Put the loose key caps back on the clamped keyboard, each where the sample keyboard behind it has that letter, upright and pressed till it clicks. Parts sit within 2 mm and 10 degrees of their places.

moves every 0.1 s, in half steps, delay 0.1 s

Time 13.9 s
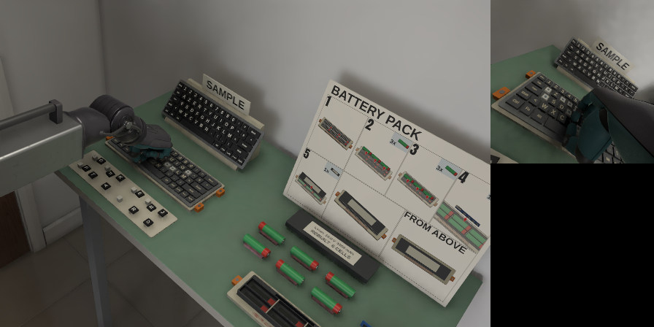C542 R464703471495600504569501573000t518537602i519556603m507533575r492529568l483531561e436648426

Rt500500502i500500501m499504512r499502510l499501510
Rt499502501i500498500
Rt499504501
hold
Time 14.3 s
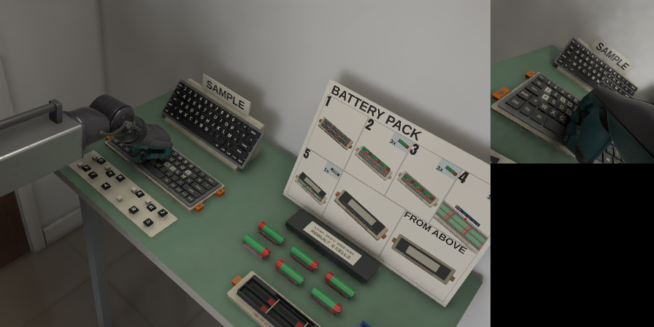C542 R464703471495600504569501573000t517539604i520554603m506536586r491531578l482532569e436648426

Rt500503500m500500501
Rt501500500i500501500
Rt500495500i499505501
Rt500492500i499508502
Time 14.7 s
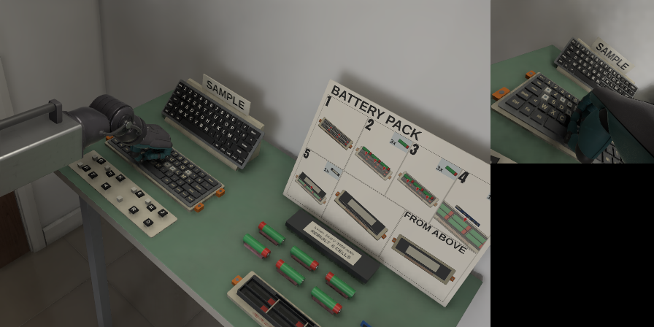C542 R464703471495600504569501573000t517541604i519555603m506536587r491531579l482532570e436648426

Rt499490500i498509502
Rt500490501
Rt500496500
Rt501500500i500501500
